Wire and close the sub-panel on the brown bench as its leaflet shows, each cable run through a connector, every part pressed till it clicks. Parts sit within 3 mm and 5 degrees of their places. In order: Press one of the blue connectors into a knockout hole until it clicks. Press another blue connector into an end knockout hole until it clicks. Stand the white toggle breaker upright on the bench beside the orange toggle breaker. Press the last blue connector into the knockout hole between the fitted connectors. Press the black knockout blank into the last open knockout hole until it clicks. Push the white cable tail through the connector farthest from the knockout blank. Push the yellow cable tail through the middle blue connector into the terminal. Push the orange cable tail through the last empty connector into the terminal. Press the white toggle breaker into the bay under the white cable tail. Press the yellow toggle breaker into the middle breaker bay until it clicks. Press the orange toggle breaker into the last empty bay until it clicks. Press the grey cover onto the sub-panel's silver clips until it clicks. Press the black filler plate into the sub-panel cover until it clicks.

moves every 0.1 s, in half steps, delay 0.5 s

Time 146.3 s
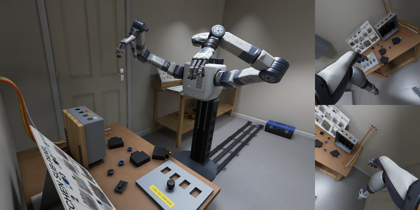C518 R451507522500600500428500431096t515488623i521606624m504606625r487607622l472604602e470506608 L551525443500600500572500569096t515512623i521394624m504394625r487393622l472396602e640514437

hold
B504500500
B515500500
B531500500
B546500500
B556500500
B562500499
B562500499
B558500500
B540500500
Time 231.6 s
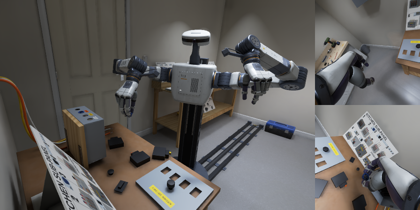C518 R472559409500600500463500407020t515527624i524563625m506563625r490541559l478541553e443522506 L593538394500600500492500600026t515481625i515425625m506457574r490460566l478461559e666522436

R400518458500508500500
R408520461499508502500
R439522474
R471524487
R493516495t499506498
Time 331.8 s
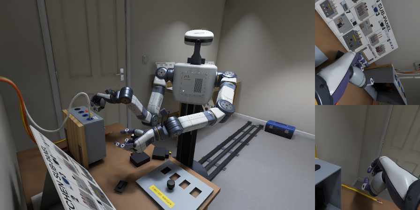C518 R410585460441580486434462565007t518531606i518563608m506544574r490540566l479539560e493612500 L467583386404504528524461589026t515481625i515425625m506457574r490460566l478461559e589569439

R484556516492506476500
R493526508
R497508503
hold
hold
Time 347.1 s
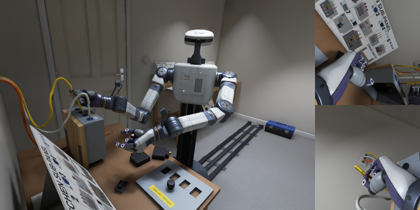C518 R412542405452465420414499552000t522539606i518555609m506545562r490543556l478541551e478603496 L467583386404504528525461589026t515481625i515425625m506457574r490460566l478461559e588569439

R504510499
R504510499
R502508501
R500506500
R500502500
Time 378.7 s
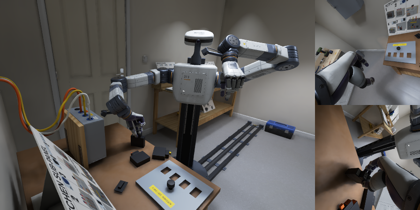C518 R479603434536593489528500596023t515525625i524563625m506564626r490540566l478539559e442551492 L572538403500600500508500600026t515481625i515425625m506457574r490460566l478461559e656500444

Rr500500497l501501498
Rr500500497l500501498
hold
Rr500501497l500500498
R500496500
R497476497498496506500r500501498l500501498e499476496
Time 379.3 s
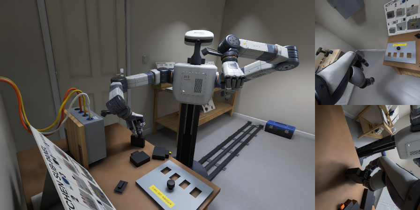C518 R479604434536593489528500596018t515529624i523563625m507562625r490540562l479540556e442551492 L572538403500600500508500600026t515481625i515425625m506457574r490460566l478461559e656500444

R493458495497492514500e500456494
R485458488493486527500r499501498l500501499e505438487
R480472484490480541500e512430479 Le500496500
R474482482489476549500e519424475
R476488485488474551500r500502499e521432478 Le499500504
R479492486488474553500e523444478
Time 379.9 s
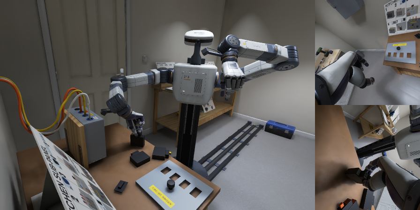C518 R478599434532594489526503597018t515529624i523563625m506562625r490541558l478541552e442546491 L572538403500600500508500600026t515481625i515425625m506457574r490460566l478461559e656499444

R489492490486474550500e521450482
R493498495486476550500e526452480
R497498497488474551500
R500502500488474551500
R502504501488474551500
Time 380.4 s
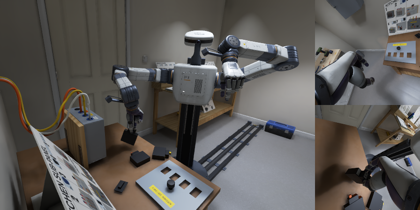C518 R471595430495598482501518598018t515529624i523563625m506562625r490543556l478541551e447530486 L572538402500600500508500600026t515481625i515425625m506457574r490460566l478461559e656499444

R498506499486474550500
R493508495486474550500
R486512493488474551500
R478514490488476551500
R473518486486476550500
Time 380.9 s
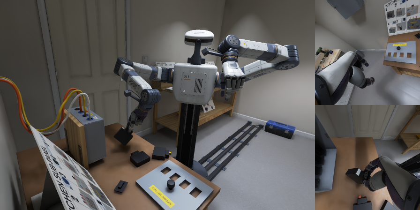C518 R468595428463587468473522594018t515529624i523563625m506562625r490543556l478541551e452522482 L572538403500600500508500600026t515481625i515425625m506457574r490460566l478461559e656499444

R466518482487476548500
R455514471489478543500
R448508460492482535500
R458504464495490521500
R471500475
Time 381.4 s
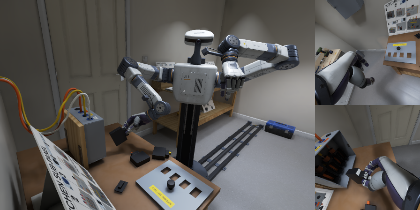C518 R464597426439560449444513582018t515529624i523563625m506562625r490543556l478541551e459522475 L572538403500600500508500600026t515481625i515425625m506457574r490460566l478461559e656499444

R485498488
hold
hold
hold
hold
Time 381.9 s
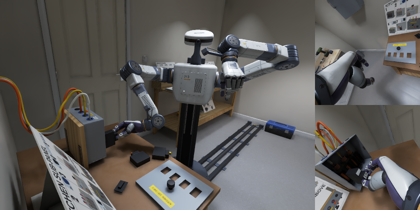C518 R453598417433536435431500572018t515529624i523562625m506562625r490543556l478541551e465527470 L572538403500600500508500600026t515481625i515425625m506457574r490460566l478461559e656499444

R490498492
R481498483502500501500
R473500475504498501500
R473502475504498501500
R476504479e493516502
R481508483e490522503
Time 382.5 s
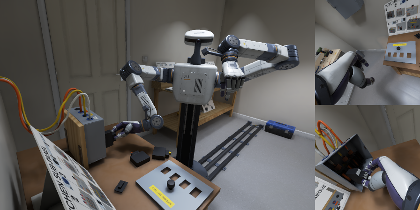C518 R451598416433537436431500572018t515529624i523562625m506562625r490543556l478541551e464526470 L572538403500600500508500600026t515481625i515425625m506457574r490460566l478461559e656499444

R484510486e490524503
R486506486e492516504
R489502488e495512502
R493500491
R495500496
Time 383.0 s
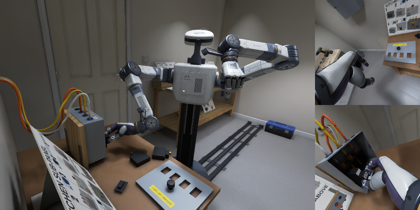C518 R445599410433538436430498572018t515529624i523562625m506562625r490543556l478541551e463529470 L572538403500600500508500600026t515481625i515425625m506457574r490460566l478461559e656499444

hold
hold
hold
R497498497
R494500494499500502500
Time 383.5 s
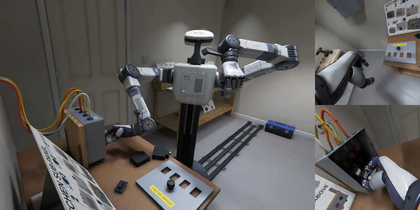C518 R442600408433538436430498572018t515529624i523562625m506562625r490543556l478541551e462532471 L572538403500600500508500600026t515481625i515425625m506457574r490460566l478461559e656499444

R489500488497500503500
R488502487497500503500e498516499
R488500487497500503500e492516506
R486498486497500503500e492520504
R486498486
hold
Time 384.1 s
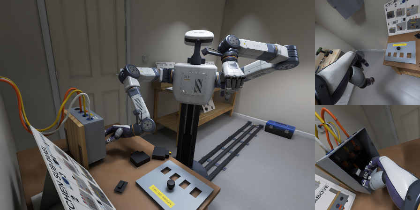C518 R441600407433537436430498572018t515529624i523562625m506562625r490543556l478541551e462532471 L572538403500600500508500600026t515481625i515425625m506457574r490460566l478461559e656499444

hold
hold
hold
R498496495t502512497i500494499m500494498
R506496502t501500500i500499500m500499500
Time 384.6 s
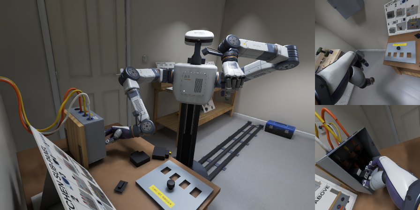C518 R440601406432535435430498572018t514529624i523562625m506562625r490543556l478541551e461536472 L572538403500600500508500600026t515481625i515425625m506457574r490460566l478461559e656499444

R508496503t500498500i500502500m500502500
R508496503t500496500i500504500m500503500
R517496512t500495500i500505500m500506500r500499502l500499502
R529496525i500505499m500506499r500496503l500499504
R541492540t501498500r500499505l500499503
R544488543i501501500m500501500r500499503l501498503
